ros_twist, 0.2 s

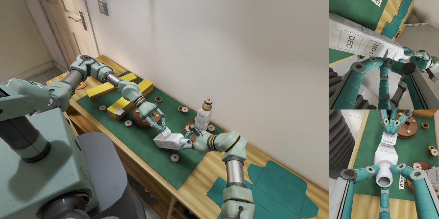R 502 -58 196, -23 65 -72, 97 9 -22, 23, tips 0 -18 145, 16 11 146, -17 11 146. L 460 77 167, 27 -87 -41, 87 5 49, 0, tips 0 7 147, 8 -5 147, -7 -4 147. Base. Camera 179 -366 898, 36 55 -75, 86 -50 4

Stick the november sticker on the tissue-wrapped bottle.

right_twist: {linear: {x: 0.000, y: 0.000, z: 0.000}, angular: {x: 0.00, y: 0.00, z: 0.00}}
right_gripper: {position: 0.008}
right_thumb: {thumb_x: 0.000, thumb_y: 0.000, thumb_z: 0.000}
right_index: {index_x: 0.000, index_y: 0.000, index_z: 0.000}
right_middle: {middle_x: 0.000, middle_y: 0.000, middle_z: 0.000}
left_twist: {linear: {x: 0.000, y: -0.015, z: -0.021}, angular: {x: 0.05, y: -0.11, z: -0.05}}
left_gripper: {position: 0.000}
left_thumb: {thumb_x: 0.000, thumb_y: 0.000, thumb_z: 0.000}
left_index: {index_x: 0.000, index_y: 0.000, index_z: 0.000}
left_middle: {middle_x: 0.000, middle_y: 0.000, middle_z: 0.000}
cmd_vel: {linear: {x: 0.000, y: 0.000}, angular: {z: 0.00}}
